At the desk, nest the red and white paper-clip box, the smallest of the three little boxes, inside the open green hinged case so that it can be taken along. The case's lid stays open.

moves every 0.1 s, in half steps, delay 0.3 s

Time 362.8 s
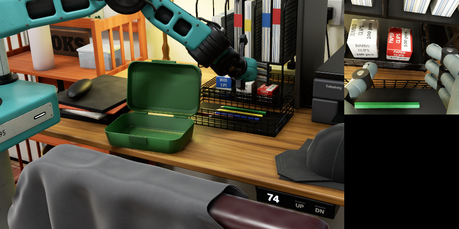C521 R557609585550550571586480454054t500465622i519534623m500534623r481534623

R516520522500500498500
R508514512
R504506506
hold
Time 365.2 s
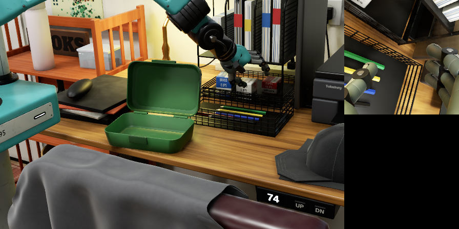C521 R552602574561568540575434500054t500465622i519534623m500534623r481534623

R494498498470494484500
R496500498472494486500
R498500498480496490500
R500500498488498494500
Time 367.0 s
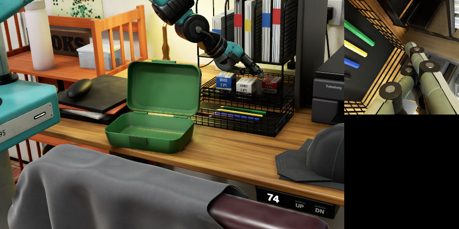C521 R551601573570568522562427529000t500516621i519509631m500525633r481509631

R510514518496500494500t500512489m500485499
R514524528496502492500t500514488
R520532540496502490500t500513488m500486499
R526540548494502486500t500517484m500487499
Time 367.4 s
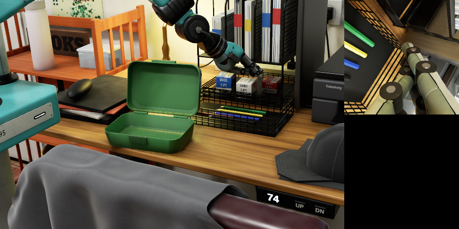C521 R552602574571567521561427530000t500515621i519508631m500525633r481508631

R531542554496504480500t500516485m500492499
R531540554502504476500t500514486
R530532550506504476500t500514486
R530526548510504476500t500514486m500488499
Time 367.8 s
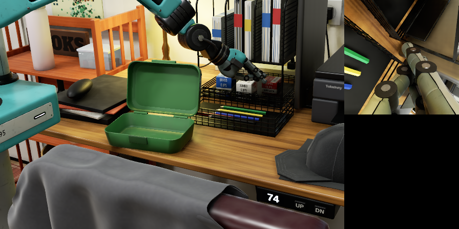C521 R557610583577561517555423532000t500515620i519508631m500524633r481508631

R524518544510500478500t500514486m500492500
R520512540510494482500t500514486
R518508538508492486500t500514485
R518506534506490490500t500513486m500494500
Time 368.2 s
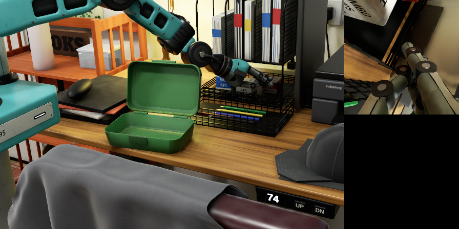C521 R563617594587546518541413527000t500514620i519508631m500524633r481508631

R518504532504488494500t500513486m500495500
R518504524502488498500t500511488m500495500
R514506520500488502500m500491499
R512506516498488504500t500510490
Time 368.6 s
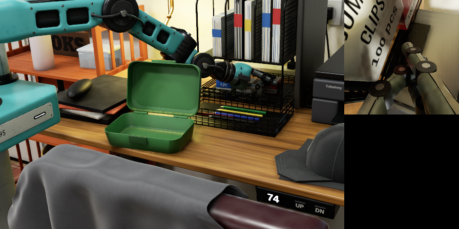C521 R568618602589537526531408524000t500515617i519508631m500525633r481508631

R508508510498490510500
R502512502498494514500
R498514500498498514500t500510492i500501500m500490500
R496512500500500512500t500511493i500501500m500488499
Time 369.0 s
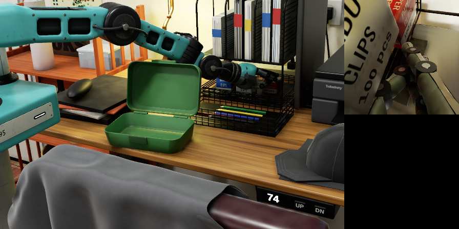C521 R570619606586539533531409527000t500516615i519508631m500525632r481508631

R498510498500500510500t500512493m500487499
Rt500514491i500495499m500488499
Rt500514491i500493499m500487499
R498506500t500512492i500492498m500486499
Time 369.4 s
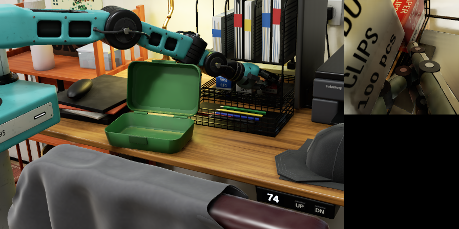C521 R570621607581547534539412528000t500517616i519515632m500526633r481508631

Rt500513491i500491498m500484499
R500504500500500500500t500513491i500489498m500481499
R502500502504502498500t500512492i500486496m500484499
R502498504508502494500t500513491i500485496m500479498
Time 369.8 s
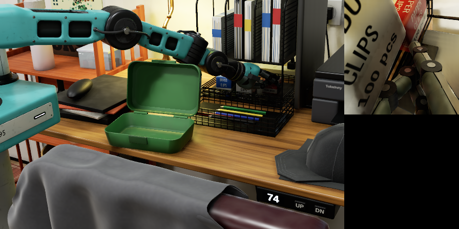C521 R570621607581548534540413528000t500520617i519516632m500529633r481508631

R502496504508502492500t500511492
R502494502508502496500i500489497
R502494504506500498500t500510493i500489497m500481499
R502494502504498498500m500481499
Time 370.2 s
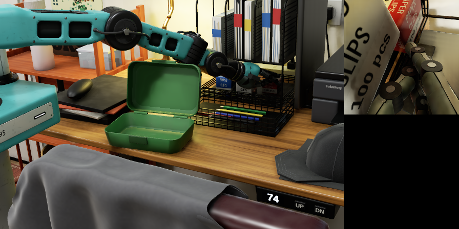C521 R571620607583543536537410524000t500521618i519509630m500530632r481508631

R500498502m500479498
R500500502500498500500i500496499
R498502506t500510493
R498502508500498500500t500509494i500498499
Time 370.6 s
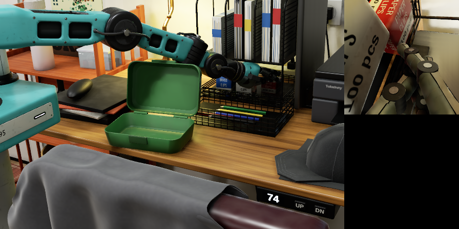C521 R571619608583540538535409520000t500521618i519501629m500531633r481508631

R498502510500496500500i500499500m500481499
R498502508i500500499
R498500508500498498500t500509494i500501500m500478498
R500500508500498498500i500501500
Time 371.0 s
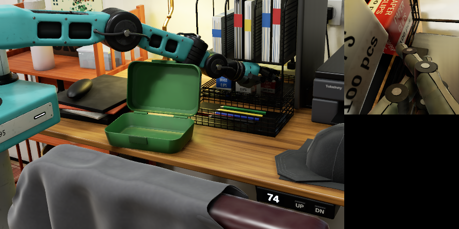C521 R571619609583540539535409520000t500522618i519501629m500530632r481508631

R500502506i500504501
R500502506498498500500t500508494i500504502
R500502504498498500500i500504501m500480499
R500502502500498500500i500503501
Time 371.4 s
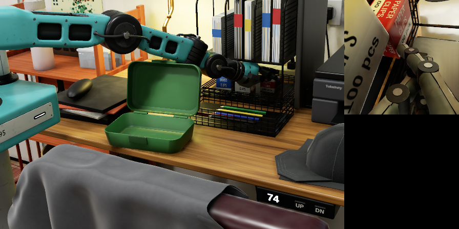C521 R571619611582540540534408521000t500522618i519503629m500530632r481508631

Ri500502500m500479498
R500500500i500499499
Ri500499499m500479498
Ri500504500m500483499
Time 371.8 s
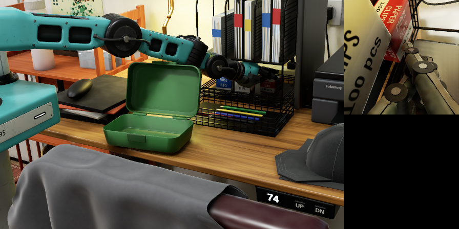C521 R571619612582539542533408522000t500520619i519505630m500530633r481508631

R498502500498500500500t500510493m500480498
R498504498496500502500i500506501m500482499
R498502498496500504500i500506501m500482499
R498502498496500502500i500505500m500479498
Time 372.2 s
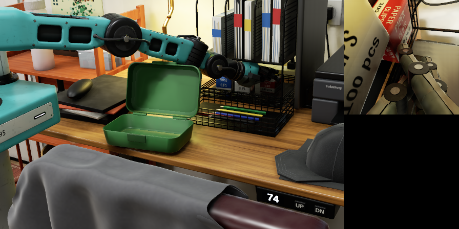C521 R571619612582540541533408522000t500520619i519504630m500529633r481508631

Ri500505500
R502502498i500504500
R502500494498502500500i500504499m500482499
R502500490498504500500m500479498
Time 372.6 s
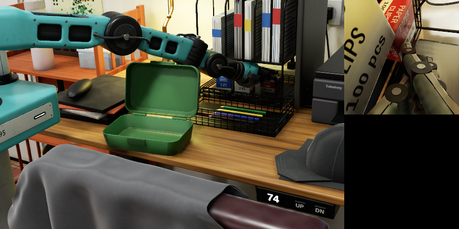C521 R570620612581542541534409525000t500520618i519507631m500529633r481508631

R502500492500506500500i500503498m500482499
R504500492500506498500i500500499m500478498
R504500490498506498500i500497500
R502500490498506500500i500497501
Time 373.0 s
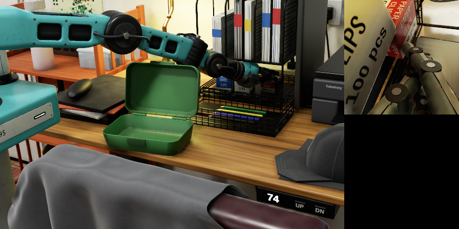C521 R571620610582542538535410524000t500521618i519509630m500530633r481508631

R502498490500506500500i500497500m500479498
R504500490500506500500i500499500m500482499
R504500490m500479498
R502500490498504500500i500501501m500482499
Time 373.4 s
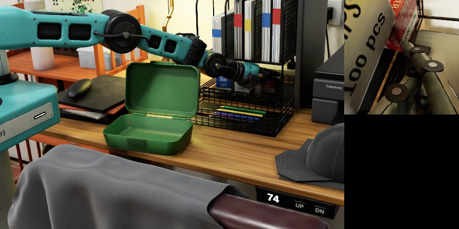C521 R571620607584542534535409523000t500521618i519508630m500529633r481508631

R502500490498506500500m500478498
R502502496500504500500m500479498
R502500498
R500500498m500482499
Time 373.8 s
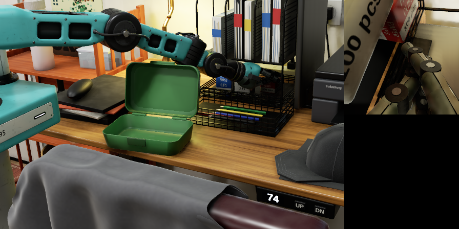C521 R572620605585542531536410523000t500521618i519508631m500530633r481508631

Rm500479498
Rm500481499
Rm500478498
Rt500508493m500479499
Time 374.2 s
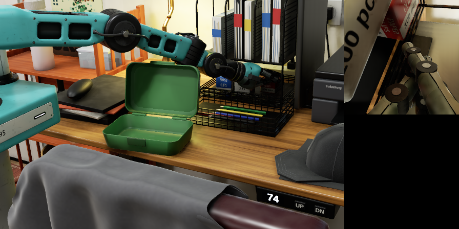C521 R572620605586542530536410522000t500521618i519508631m500530633r481508631

R500500502502500500500m500479499
R498498502504502498500t500508492m500481499
R496498502504502494500t500510490
R496496506506502494500m500483499
R496498508506500496500t500511489
R496498508504498496500t500511489m500484499
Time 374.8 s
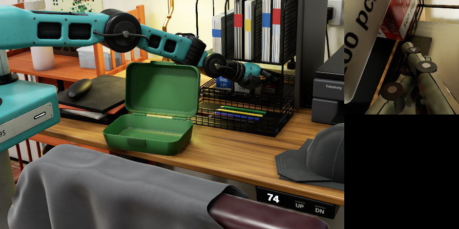C521 R572619605586540530535409520000t500518620i519508631m500528633r481508631

R498498508500494498500t500511489m500485499
R498498512500490500500t500511488
R498500510500490500500m500486499
R496500512498492500500
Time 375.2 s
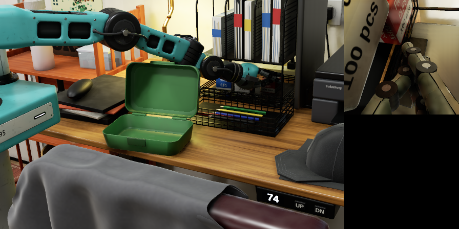C521 R571619607587536532532407518000t500517619i519508631m500527633r481508631

R496500512498492500500t500512489m500492500
R498500510498492500500m500488499
R498500510498492502500t500511491m500493500
R498500510496492502500t500511490m500489499
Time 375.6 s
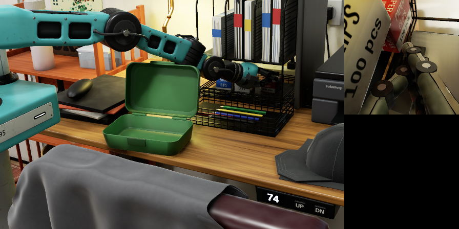C521 R570619610585537538531407521000t500515618i519508631m500526633r481508631

R498500510498492500500t500510491m500493499
R500500508498492500500m500489498
R500500506t500511490m500494499
R500500502498498500500t500510492m500490498
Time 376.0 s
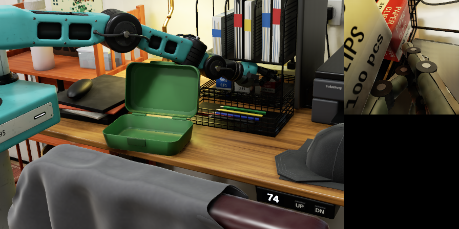C521 R570619612582538542530408525000t500515618i519508631m500526633r481508631

R500502502t500510491m500494498
R500502500498498502500t500510492m500496498
R498504500498498504500t500511490m500492498
R498506498498498506500t500507494m500488497
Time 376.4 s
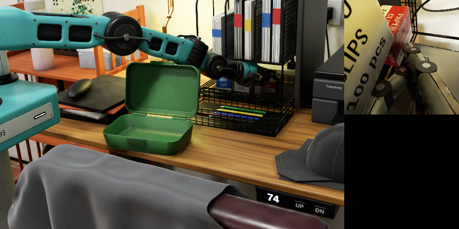C521 R570619613581539544529408527000t500516618i519508631m500525633r481508631

R496510498498498508500m500491499
R496510496498498508500t500509494i500502500m500490499
R496510496498498506500t500510494m500489500
R496508498498498504500t500511494m500487500
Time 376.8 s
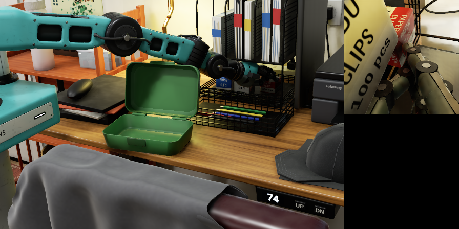C521 R569620613579542545532410528000t500519615i519509631m500525631r481508631

Rt500511493i500494499
Rt500509494i500493499m500482498
Ri500489498m500482499
Rt500511492
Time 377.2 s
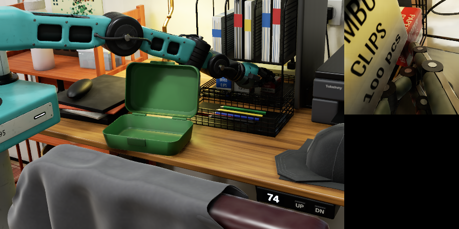C521 R569621612577546545535411530000t500521616i519516632m500528632r481508631

R500504500500500502500t500510493i500488497
R500504498500502502500t500510493i500487497
R500504494500504502500t500511492i500486496m500482499
R500504488502506502500t500512491i500487497
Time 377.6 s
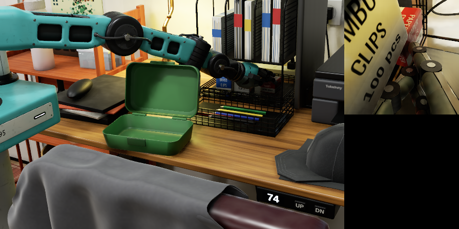C521 R569621612576546546536411530000t500521617i519514632m500529632r481508631

R500506486502508502500i500486496m500482499
R500508484502508502500t500512492m500479498
R502506484500508502500
R502506482500508502500
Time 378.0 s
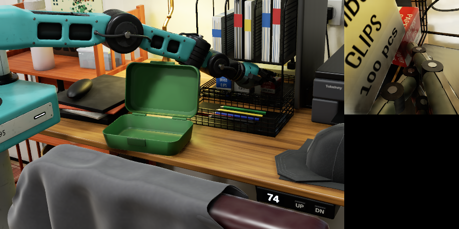C521 R569621611578546543538411526000t500521617i519513631m500531632r481508631

R502506482500510502500t500509493i500484496m500481499
R502508480498510502500i500483495m500480499
R500508484496508502500
R502508482496508502500t500509493i500484495m500478499
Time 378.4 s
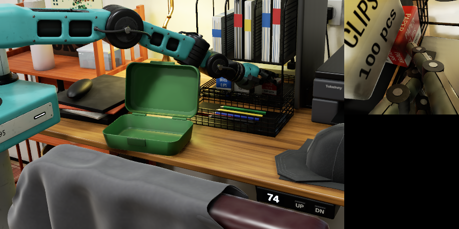C521 R569621607580546539540411523000t500522617i519512631m500531632r481508631

R502506482494508502500t500510492
R502508482494506502500i500483495
R500508486494504504500
R500508488494504504500m500480499
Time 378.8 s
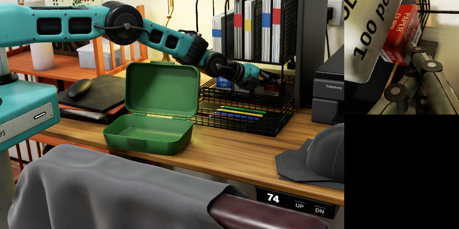C521 R570621604582547534541412522000t500520619i519510631m500531633r481508631

R500510492t500513491i500482495
hold
Ri500481494
Rt500511492
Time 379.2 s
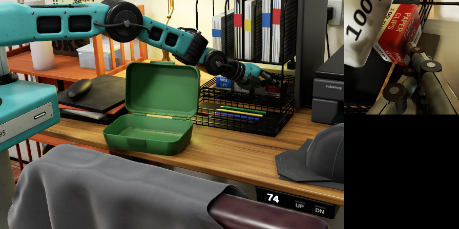C521 R570621602582548531543413523000t500520619i519511631m500530633r481508631

Ri500480493
R500508496498502498500i500482494
R500504498500504492500i500481494
R500502500500506488500i500482494
R500498500500506486500i500483494
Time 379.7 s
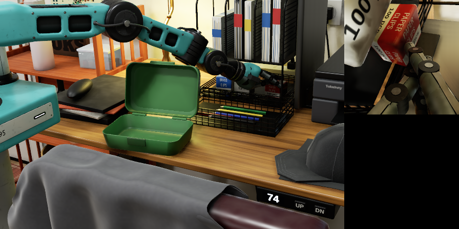C521 R570620602583547531542412523000t500520619i519508631m500530633r481508631

R500496502502504486500i500484494
R500496504502502488500i500486494
R500496504500502490500i500491496
R500496502500502492500t500510493i500494497m500481498
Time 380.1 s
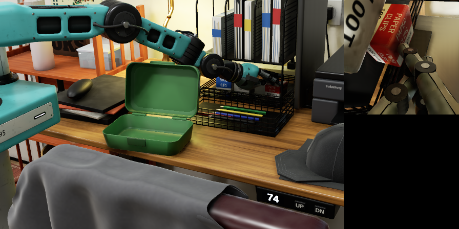C521 R571619603588538529534408520000t500520619i519500629m500530633r481508631

R500498502500502494500m500481497
R500500500500502496500i500498499m500481497
R500500502t500509493i500499499
R502500502498498500500i500501500
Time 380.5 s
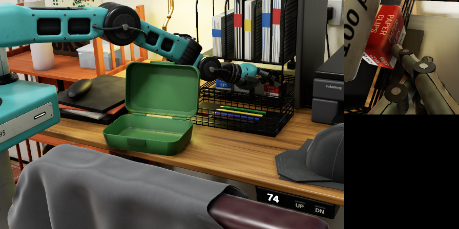C521 R571618603590533528528406519000t500520619i519495626m500530633r481508631

R504500502t500507494i500502500m500481498
R504502502496498500500t500508492i500501501m500483499
R504502504496496502500t500507492i500503501m500481498
R504502502i500504502m500484499
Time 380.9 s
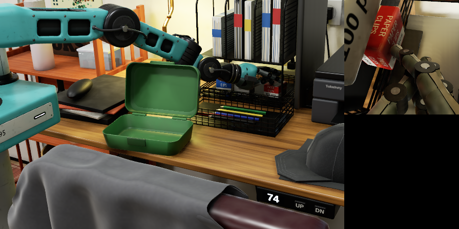C521 R571617603590532528528406520000t500522617i519496626m500528632r481508631

R502504500498500506500t500509491m500482499
R500508502498502508500i500506502m500483499
R498508502500502510500t500510492i500506502m500482499
R496512500498502510500t500511492i500506502m500482499
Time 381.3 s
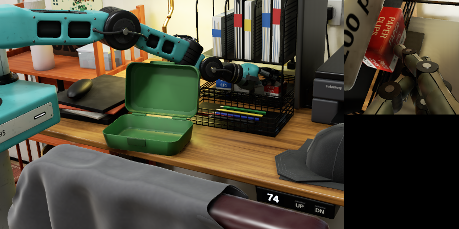C521 R572618604589535528530407522000t500521617i519501628m500528632r481508631

R496510498494502510500i500505501
R494510498492502508500t500511492i500504501m500483499
R496508498494502506500m500483499
R498506500t500511492i500499500m500481498
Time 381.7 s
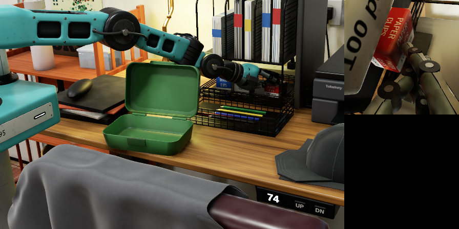C521 R571620604587542526537410524000t500520618i519511631m500529633r481508631

Rt500511493m500480498r500498499
Rr500498499
Rt500510493i500495499m500482499r500499499
R498502498t500509494i500494499
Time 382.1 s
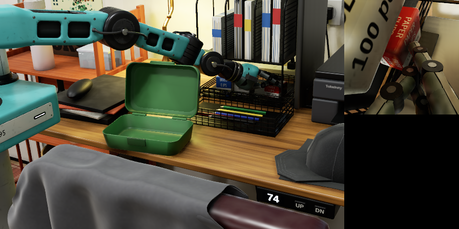C521 R571621604586545524539411525000t500520619i519515632m500528632r481509631

R496502496498498502500i500493499m500481499
R494502492498496502500m500479498r500498500
R492502488496494504500i500491499
R490500484494492504500i500490498
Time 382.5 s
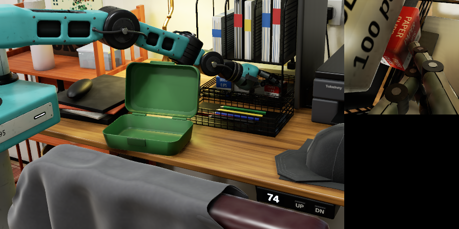C521 R570621603586545525539412526000t500520619i519516632m500530633r481509630

R490500484492490506500i500488498m500482499
R490500484492490508500
R488502482492490508500i500488497m500480498r500501500
R488502482492490508500r500501500
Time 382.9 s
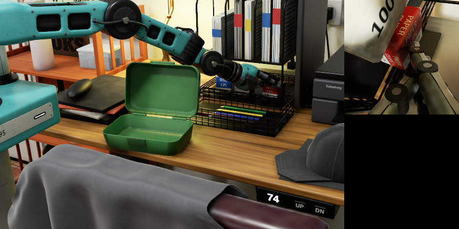C521 R569620601583549528540414531000t500520618i519513632m500529632r481507631

R488502484490490510500
R488502484490490512500m500482499
R490502486492490510500i500486496m500482499
R494502490494492508500i500485495
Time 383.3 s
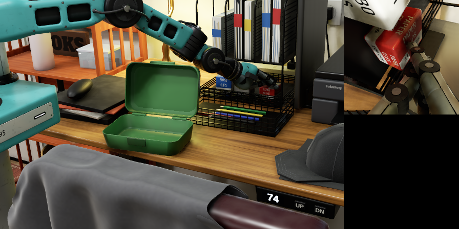C521 R566620597578555531542418539000t500520619i519513632m500529632r481507630

R496504492494496506500i500484495m500479498
R496502496498500502500
R498500498506502498500
R500496500510502496500i500486495m500483499
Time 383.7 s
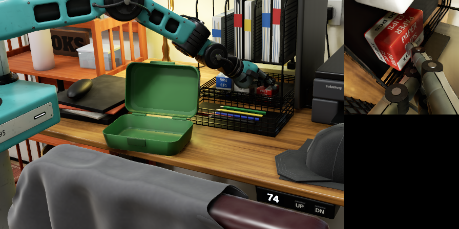C521 R565619595573560533544422545000t500520619i519511631m500530633r481508630

R502492500510502494500i500486495m500482499
R502490502510504492500i500487495
R504490502510504494500m500480498
R502494502508502496500t500508493i500495499m500480499
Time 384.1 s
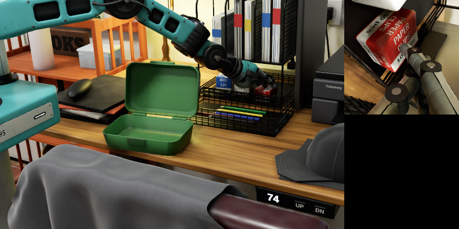C521 R565618595575556535543418539000t500520619i519502628m500530633r481508630

Ri500502502m500481499
Rt500508493i500509504
Rt500509491i500512504m500483499
Rt500510490i500511503
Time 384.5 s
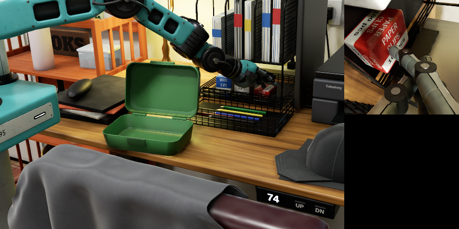C521 R565617596578551537540415534000t500519619i519495626m500529633r481508630

R500498498500498502500i500507502m500485499
R498494494500496504500t500512488
R496492484502494508500t500512488
R494490476506492516500t500513487m500491500
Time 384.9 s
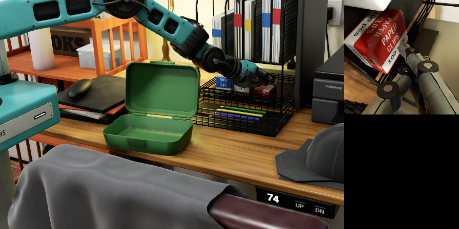C521 R565617596577552537541415534000t500516619i519506630m500527633r481508630

R492490470510494524500t500513487m500488499
R488488468512496528500t500511489m500492500
R482482462514500528500t500511489m500488499
R474472454512502524500t500512489
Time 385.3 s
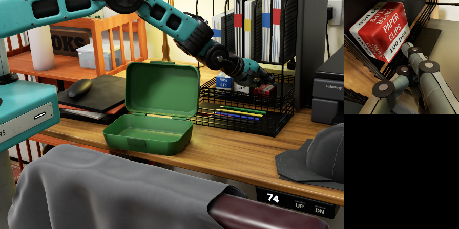C521 R564614591569558543549419532000t500516618i519508631m500526633r481508630

R468466448512502518500t500514487m500489499
R465464446512504514500t500511490m500493500
R470466450510504512500t500513489
R474470458508504508500t500512489m500494500
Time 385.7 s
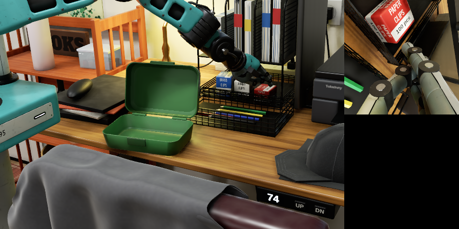C521 R558609581559565548563426524000t500515618i519508631m500525633r481508630

R482478468506502506500t500511490m500491499
R488486482504500504500
R494494490t500509492m500491498
Rm500493498
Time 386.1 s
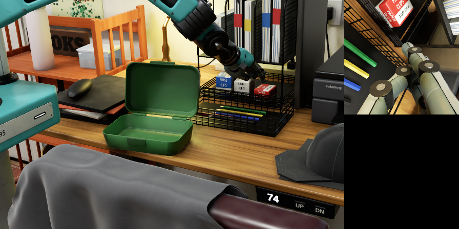C521 R552602572556565551568429517000t500516617i519508631m500526633r481508630

Rt500510491m500492498
R500500500t500507493m500492499
Rt500508493
Rt500503497i500503501m500498501r500503501
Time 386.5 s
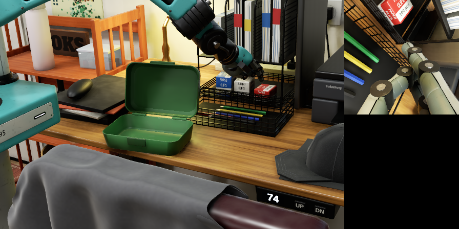C521 R551602571555565551568429517000t500518615i519508631m500525631r481508630

Rt500489506i500517502m500508501r500517502
Rt500460515i500532500m500525497r500536499
Rt500433512i500548493m500535492r500545495
Rt500426502i500539492m500534489r500541491
Rm500522492
Rt500463490i500515494r500514494
